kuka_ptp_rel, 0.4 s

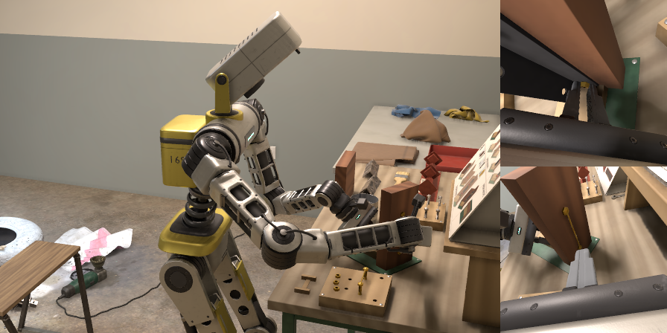R joints 57 35 -54 70 116 -68 108, 547 -90 963, 5 88 -47, 100 -5 0, 0. L joints 13 4 -39 110 -18 -77 -15, 487 43 874, 77 -4 -64, -53 -60 -60, 12. Torso joints 426. Base. Camera 477 -1584 1667, -21 92 -33, 97 22 0

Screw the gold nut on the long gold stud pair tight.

R: PTP_REL {A1 -0.01, A2 0.03, A3 0.01, A4 0.06, A5 0.00, A6 0.01, A7 0.02}
L: PTP_REL {A1 -0.83, A2 0.85, A3 -4.81, A4 -1.70, A5 -10.37, A6 2.69, A7 1.99}
L: GRIP(8.2)
